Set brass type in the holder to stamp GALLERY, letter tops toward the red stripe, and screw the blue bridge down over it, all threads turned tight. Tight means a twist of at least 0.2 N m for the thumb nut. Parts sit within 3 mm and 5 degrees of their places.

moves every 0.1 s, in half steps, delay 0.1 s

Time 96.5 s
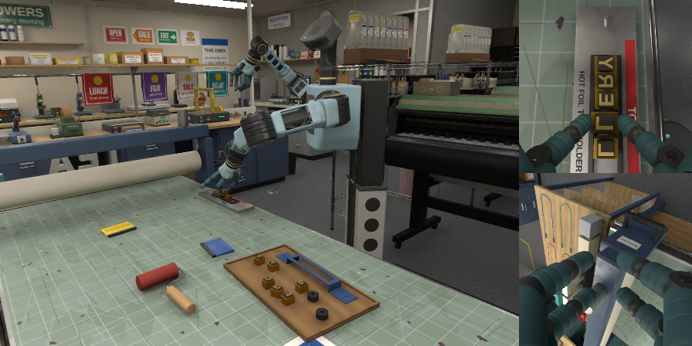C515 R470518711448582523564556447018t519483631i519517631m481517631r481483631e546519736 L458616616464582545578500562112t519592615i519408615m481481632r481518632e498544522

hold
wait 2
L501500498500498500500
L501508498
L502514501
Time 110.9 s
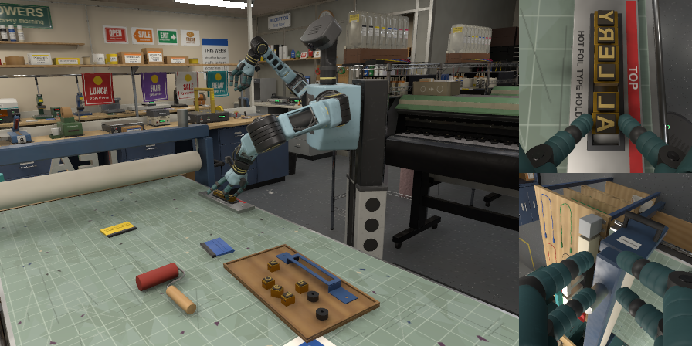C515 R470518711448582523564556447018t519483631i519517631m481517631r481483631e546519736 L465619607464582545578500562112t519592615i519408615m481482632r481519632e503546513

L492502510
hold
hold
hold
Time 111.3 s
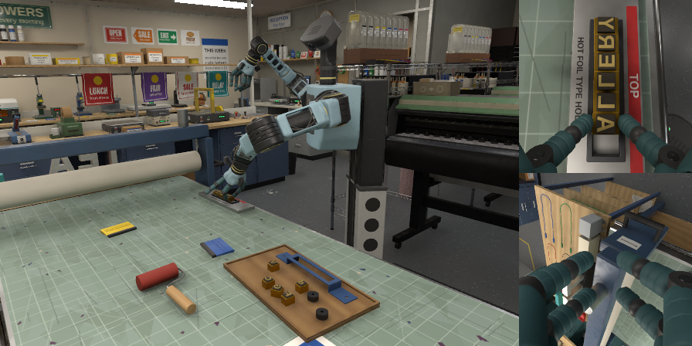C515 R470518711448582523564556447018t519483631i519517631m481517631r481483631e546519736 L464619609464582545578500562112t519592615i519408615m481482632r481519632e502546515

Lm500496500r500504500
Lm500494500r500507500
Lm500492500r500508500
Lm500495500
L503500499m500499500r500500499
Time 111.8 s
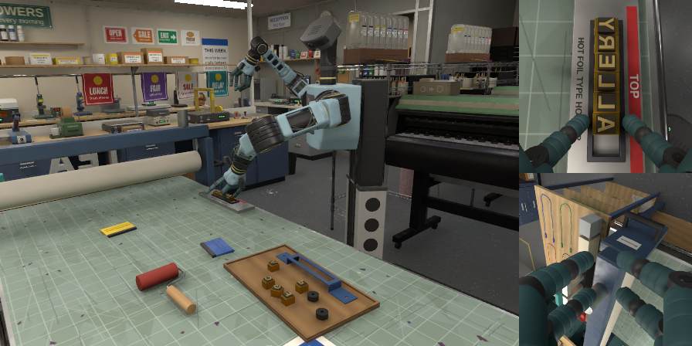C515 R470518711448582523564556447018t519483631i519517631m481517631r481483631e546519736 L464619609464582545578500562112t519592615i519408615m481476632r481525632e502546515

Lm500502500r500497500
hold
hold
Lr500499500
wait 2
L501484498
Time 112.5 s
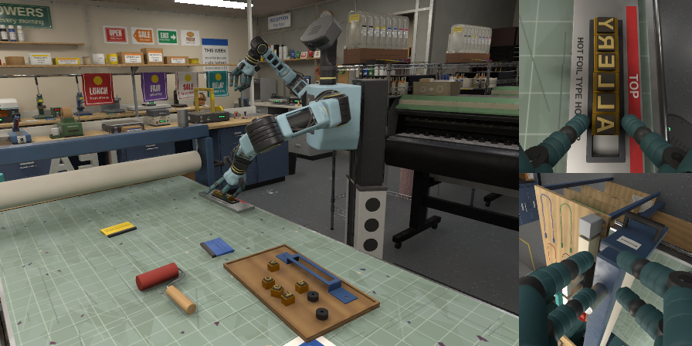C515 R470518711448582523564556447018t519483631i519517631m481517631r481483631e546519736 L464620609464582545578500562112t519592615i519408615m481477632r481523632e502546515

L502468496e498476495
L506450485498502499500
L512444466496506498500
L520456434496512495500
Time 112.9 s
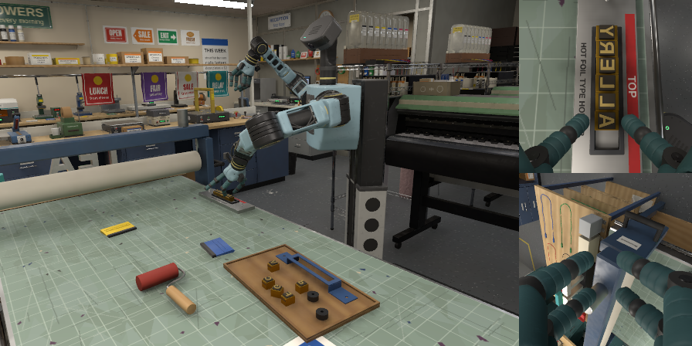C515 R470518711448582523564556447018t519483631i519517631m481517631r481483631e546519736 L464614608465582545579500562112t519592615i519408615m481477632r481523632e502543514

L527474405494518494500
L532490383492522493500e571462420
L535496373491526495500
L535498369489526494500
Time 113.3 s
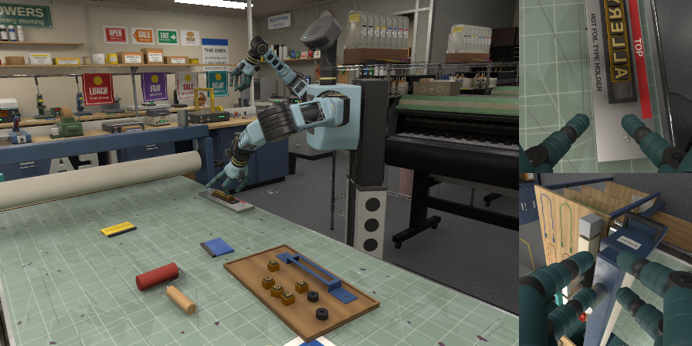C515 R470518711448582523564556447018t519483631i519517631m481517631r481483631e546519736 L469610592471585545585501553112t519592615i519408615m481477632r481523632e511536503

L537498370489526494500
L537500370489526494500
L539500371489526494500
L537500370489526494500
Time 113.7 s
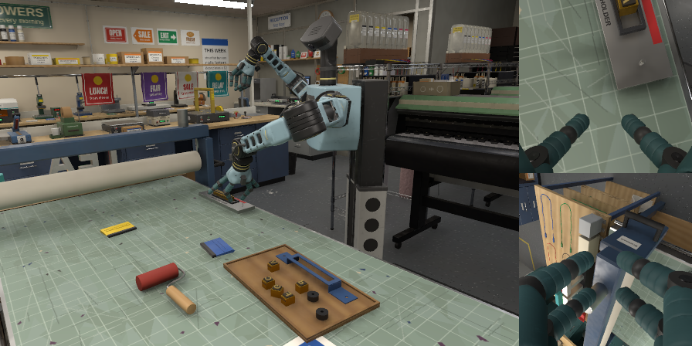C515 R470518710448582523564556447018t519483631i519517631m481517631r481483631e546519736 L475609569480588543592501539112t519592615i519408615m481477632r481523632e528534491

L537500370489526494500
L537500370489528494500
L537500370489528496500
L539500371489526496500
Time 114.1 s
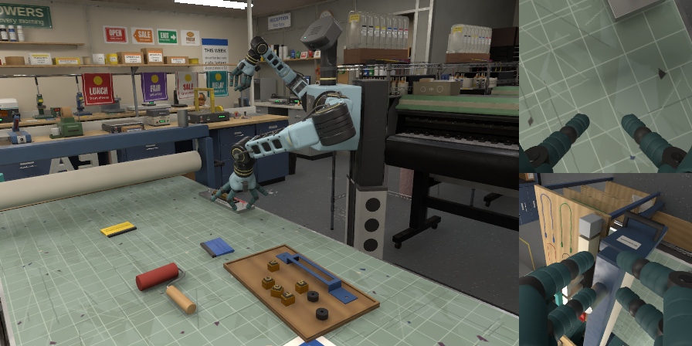C515 R470518710448582523564556447018t519483631i519517631m481517631r481483631e546519736 L481609547489591541597501524112t519592615i519408615m481477632r481523632e546536485

L539500371488526498500
L537500370488526498500
L538500368488526498500
L538500368488526498500
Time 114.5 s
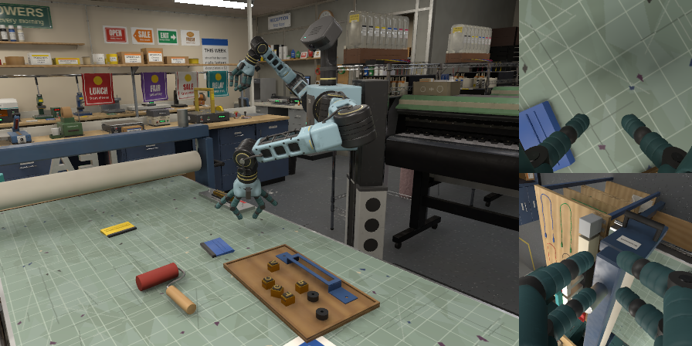C515 R470518710448582523564556447018t519483631i519517631m481517631r481483631e546519736 L487609525496593536600501509112t519592615i519408615m481477632r481523632e559537483

L538500368488526498500e541508504
L537500370487526499500e532508504
L537500370487526499500e528508504
L539500371487526499500e523504504
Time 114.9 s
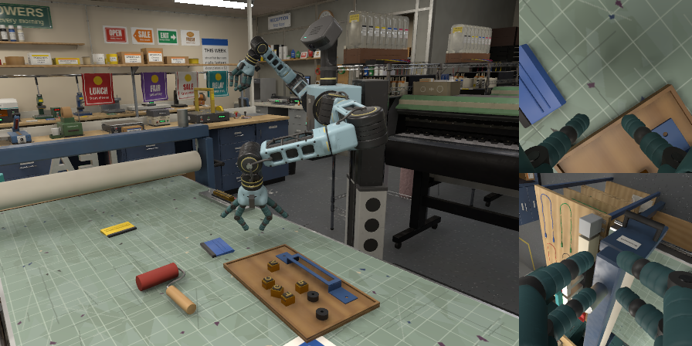C515 R470518710448582523564556447018t519483631i519517631m481517631r481483631e546519736 L493609503501595531600501494112t519592615i519408615m481477632r481523632e566538484

L540500369487526499500e512504502
L540500369486526501500
L540500369486526501500
L539500371487526502500
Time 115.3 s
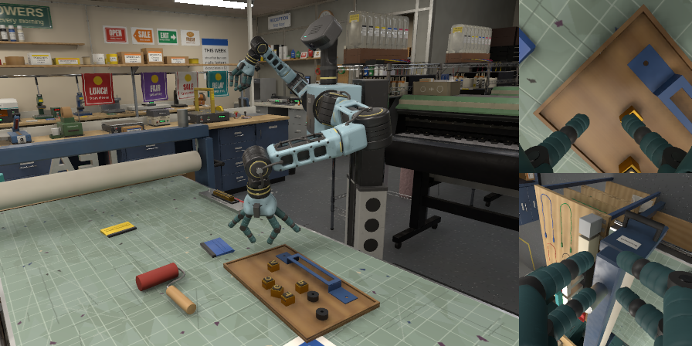C515 R470518710448582523564556447018t519483631i519517631m481517631r481483631e546519736 L499609480504597524598501478112t519592615i519408615m481477632r481523632e570539484

L539502371487526502500
L537508374487526502500
L537518383487524502500
L531530405490520501500
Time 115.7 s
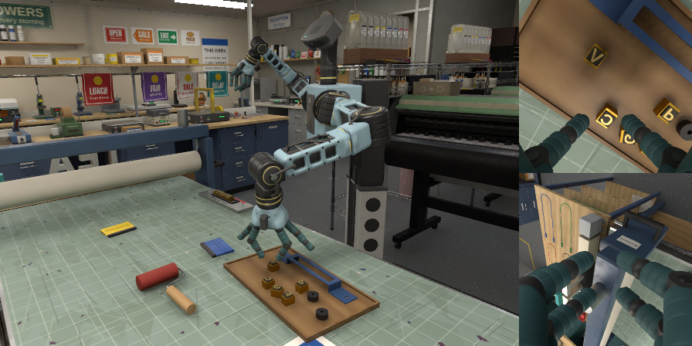C515 R470518710447582523564556447018t519483631i519517631m481517631r481483631e546519736 L505610459506598517593501464112t519592615i519408615m481477632r481523632e569538484

L521536432492514502500
L514528462
hold
hold
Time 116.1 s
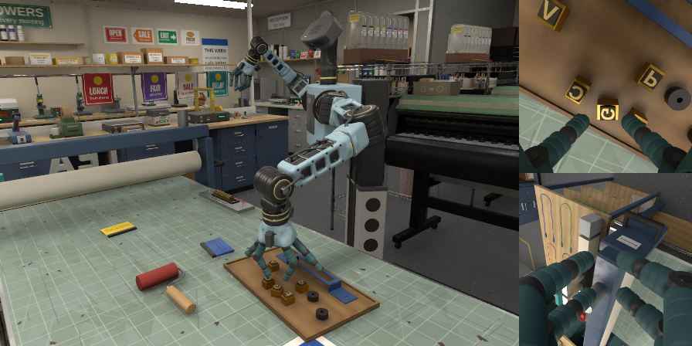C515 R470518710448582523564556447018t519483631i519517631m481517631r481483631e546519736 L509616448506599514590501456112t519592615i519408615m481477632r481523632e564537483

hold
hold
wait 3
L501498503
hold
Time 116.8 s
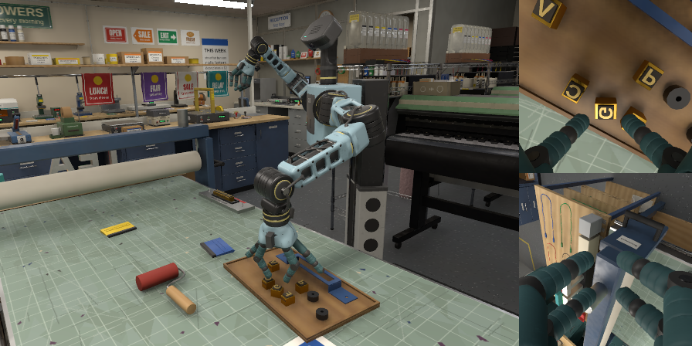C515 R470518710448582523564556447018t519483631i519517631m481517631r481483631e546519736 L509616447506599513590500456112t519592615i519408615m481477632r481523632e564537483

hold
hold
L503506499
L501514498
L501526498
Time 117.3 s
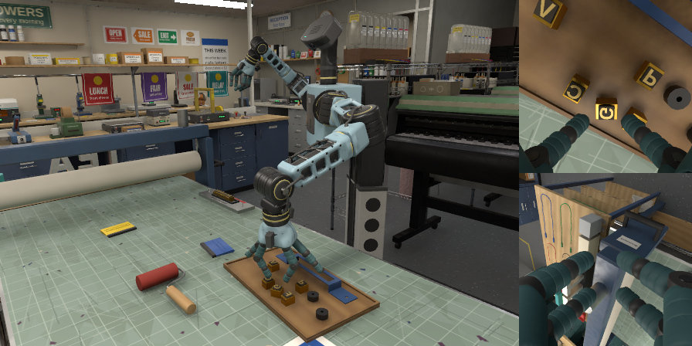C515 R470518710448582523564556447018t519483631i519517631m481517631r481483631e546519736 L509616447506599513590500456112t519592615i519408615m481477632r481523632e564537483

L500534500
L503534499
L502526501
L502514501
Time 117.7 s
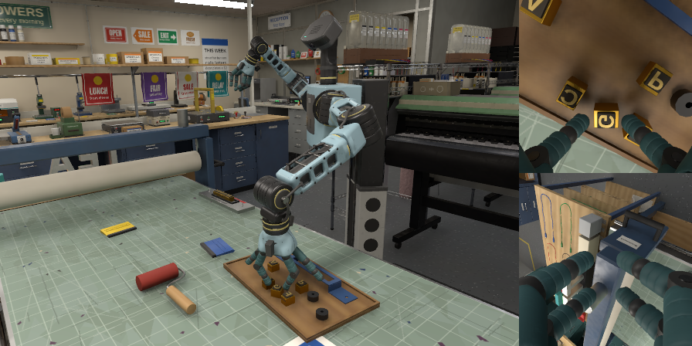C515 R470518710448582523564556447018t519483631i519517631m481517631r481483631e546519736 L509621447506599513590500456112t519592615i519408615m481477632r481523632e561537483

hold
hold
hold
Lm500506500r500494500
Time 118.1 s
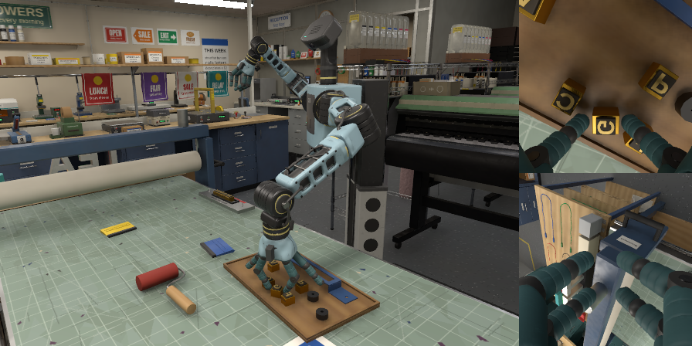C515 R470518710448582523564556447018t519483631i519517631m481517631r481483631e546519736 L509623447506599513590500456112t519592615i519408615m481477632r481523631e560537483

hold
hold
Lm500504499r500495499
Lm500506498r500493498
Lm500508497r500490497
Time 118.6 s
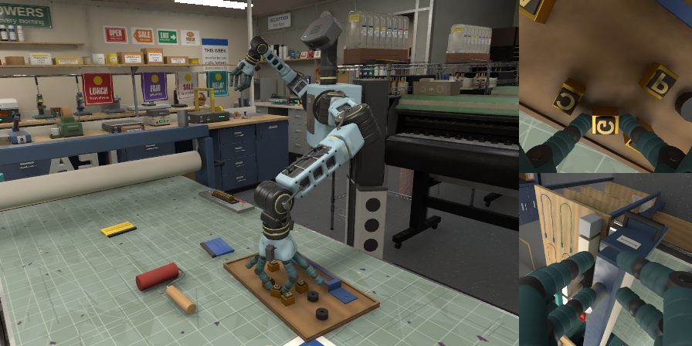C515 R470518710448582523564556447018t519483631i519517631m481517631r481483631e546519736 L509623447506599513590500456112t519592615i519408615m481481632r481519632e560537483

Lm500508497r500488496
Lm500509497r500488496
Lm500511496r500488496
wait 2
L502486501
L503472504
L500450509498498499500
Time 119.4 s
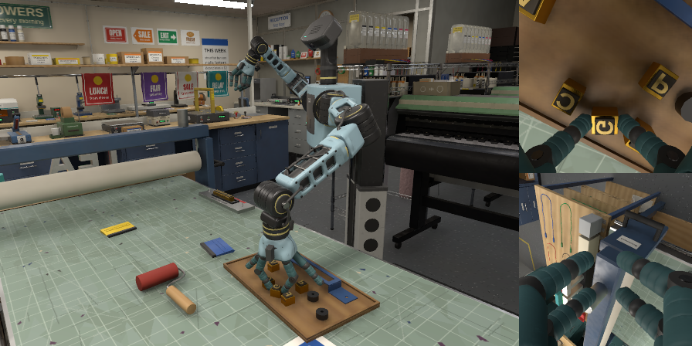C515 R470518710448582524564556447018t519483631i519517631m481517631r481483631e546519736 L509623447506599513590500456112t519592615i519408615m481481632r481518631e560537483

L498436520498496499500
L490438547500490500500
L483452577500486500500e545506506
L475474605500480500500e536510506
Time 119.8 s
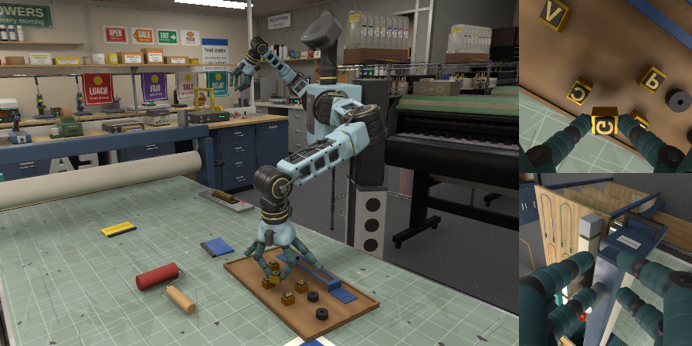C515 R470518710448582524564556447018t519483631i519517631m481517631r481483631e546519736 L508614450506599512591500458112t519592615i519408615m481481632r481518631e566537484

L470488621500476500500e531510506
L468496629502474501500
L468500633502474501500
L466498632502474501500
